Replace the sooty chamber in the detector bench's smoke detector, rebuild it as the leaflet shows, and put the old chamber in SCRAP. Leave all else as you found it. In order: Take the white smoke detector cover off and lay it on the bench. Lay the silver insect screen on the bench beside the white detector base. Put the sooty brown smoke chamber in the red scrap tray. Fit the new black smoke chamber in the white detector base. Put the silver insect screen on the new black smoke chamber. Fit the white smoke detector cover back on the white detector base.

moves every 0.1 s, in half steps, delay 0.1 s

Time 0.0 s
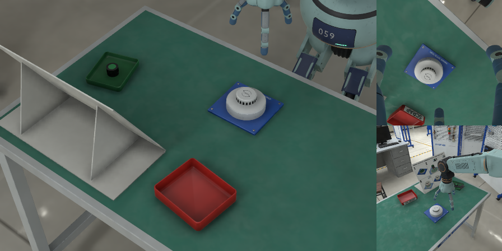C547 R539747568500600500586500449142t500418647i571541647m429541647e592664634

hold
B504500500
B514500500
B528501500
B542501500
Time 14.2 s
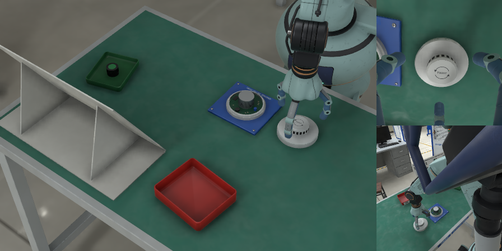C547 R559779523500600500554500416105t500440647i552530646m447530646e577662587

R433480550t500505500i489494500m511493500
R425492557t500505500i489494500m511494500
R425498557t500506500i489494500m511494500
R426502555t500508500i490494500m510494500
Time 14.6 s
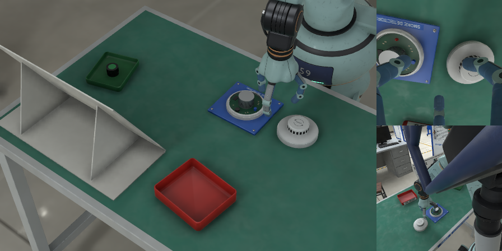C547 R544775534501600500554499416080t500447647i539523646m461522646e575659594

R430504553t500510500i496497500m505497500
R443508542t500512500i496498500m504498500
R461512528t500512500i497498500m503498500
R482510514t500503499i495497499m505497499
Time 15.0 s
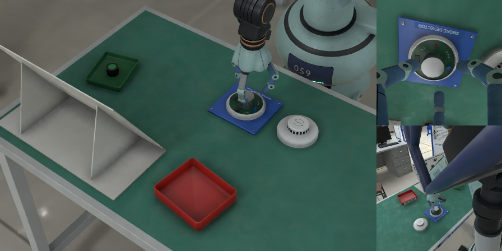C547 R531777544501600499554499416060t500460647i532518646m468518646e573659597

R494504506t500512497i481489494m519489494
Rt500505499i495497499m504498499
Rt500515496i487492495m513493495
Rt500497502i510506503m491506503
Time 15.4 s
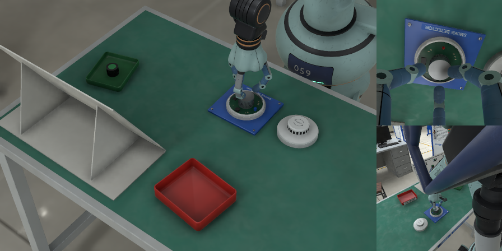C547 R529777545500600500554500416036t500470645i520512644m479512644e572659596

R502508501i510506503
R502518501t500495503i509505504m492505504
R502526501
R502528501t500501500
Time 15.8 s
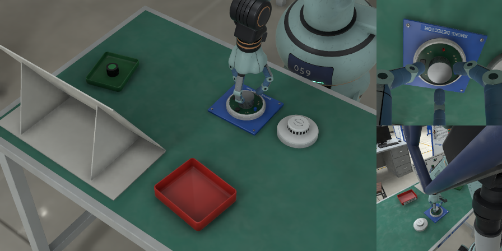C547 R529780546500600500554500416048t500468647i528516647m473516646e571660596

R502524501
R500516500
R500508500
hold
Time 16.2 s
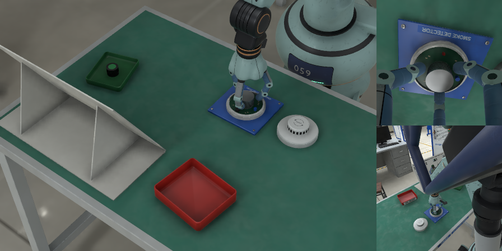C547 R529785546500600500554500416047t500469647i528516647m473516647e569661593

hold
Rt500505500i495497500m504497500
Rm505497500
Rt500505500i495497500m505497500
Rt500505500i495497500m505497500
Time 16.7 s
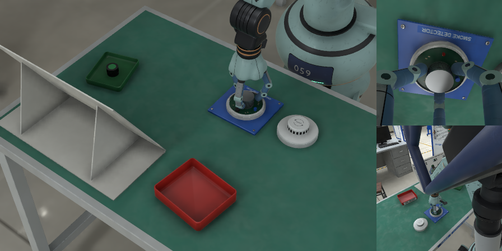C547 R529785546500600500554500416040t500472647i525514647m476514647e569661593

Rt500502500i496498499m503498499
Rt500507497i490495495m509494495
Rt500511495i484491492m515491492
Rt500514494i483490491m517490491
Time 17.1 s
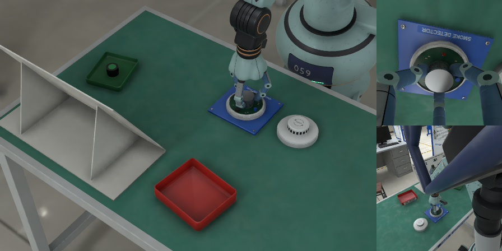C547 R529785546500600500554500416036t500474647i522513647m477513646e569661593

Ri484490492m517491492
R500498500t500513495
R500490500
R500482500m516491493
R500470500
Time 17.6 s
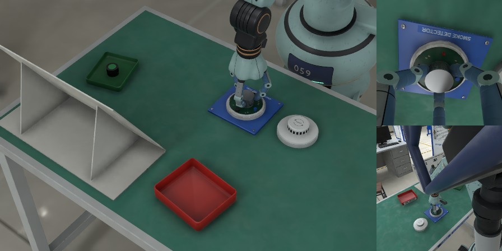C547 R529784546500600500554500416035t500475646i522513646m478513646e569661593

R497462501
R484464511
R465472526
R444484541
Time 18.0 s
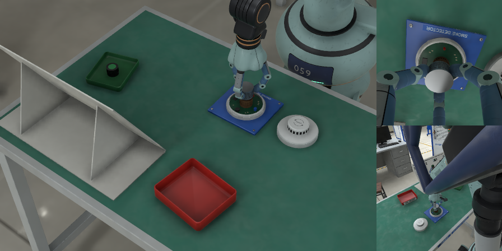C547 R528777547500600500554500416035t500475646i522513646m478513646e572659597

R428494552
R424508554
R428520552
R449532537
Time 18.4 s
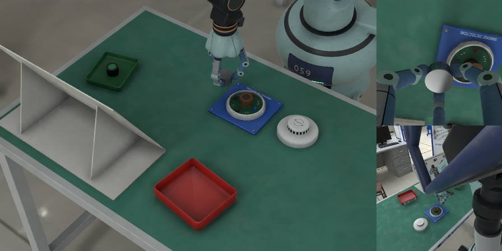C547 R513775557500600500554499416035t500475646i522513646m478513646e568660598

R473538521
R490526508
R496510502
hold
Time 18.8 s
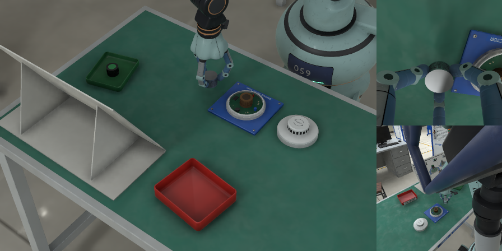C547 R506782562500600500554500416035t500475646i522513646m478513646e562662596

hold
R500512500
R500524500
R500530500
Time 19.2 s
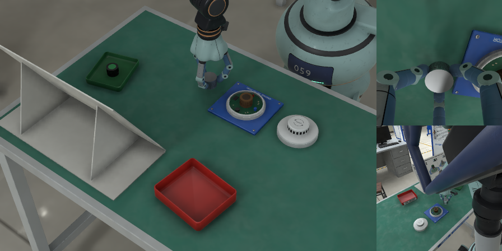C547 R506784563500600500554500416035t500475646i522513646m478513646e561663596

R503530499
R503524499
R500516500
hold
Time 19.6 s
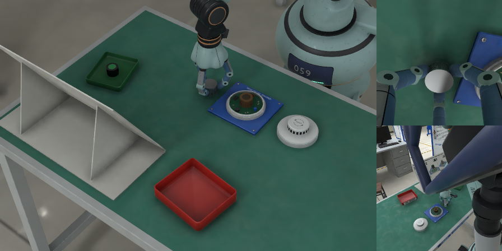C547 R506789562500600500554500416035t500475646i522513646m478513646e558665594

R500502500
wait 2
Rt500507498i492494497m508496497
R500500500t500501500i499500500m501500500
Rt500498500i502501500m498501500
Rt500496500i503502500m497502500
Rt500493500i506503500m494503500
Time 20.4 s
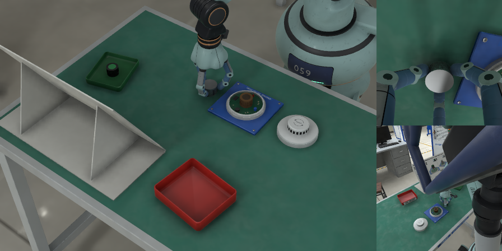C547 R506790562500600500554500416039t500473647i524514647m476514646e558665593

Rt500493500i506503500m494503500
Rt500496500i504502500m496502500
R500490500
R500480500
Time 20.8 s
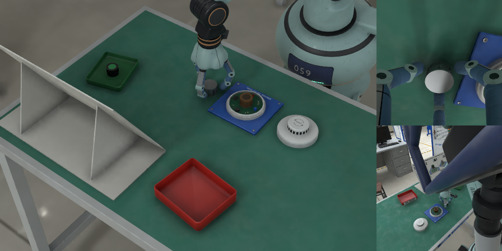C547 R506789563500600500554500416052t500466647i529517647m471517646e558665593

R500470500
R501462498
R511456490
R526454481
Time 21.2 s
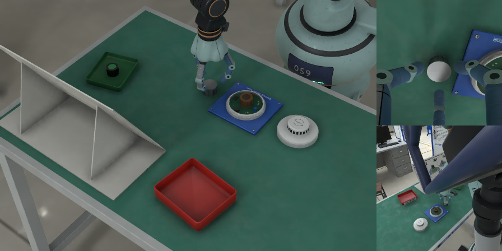C547 R506782562500600500554500416052t500466647i530517647m470517646e561663596

R548464464
R566480451
R573494444
R572502446
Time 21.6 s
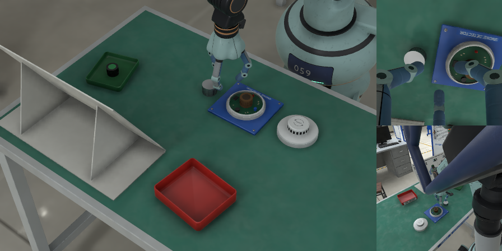C547 R518775554499600500554501416052t500466647i530517647m470517646e569659598

R557508458
R536512473
R518508486
hold
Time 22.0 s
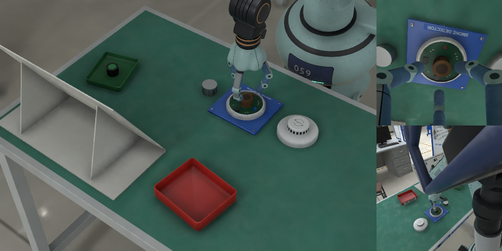C547 R529777545499600500554501416052t500466647i530517647m470517646e572659597

hold
hold
R502512501
R503524502t500505500i495497500m504498500
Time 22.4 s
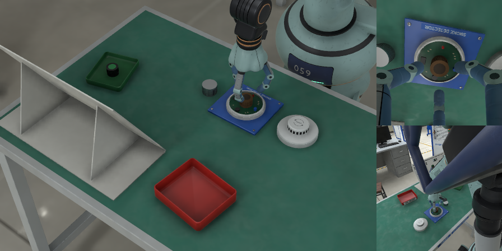C547 R529778545500600500554500416052t500466647i530517647m470517646e572659596

R503530502
R502530501t500505500m504498500
R502524501t500503499i496498499m504498499
R500516500t500509497i489493496m511494496
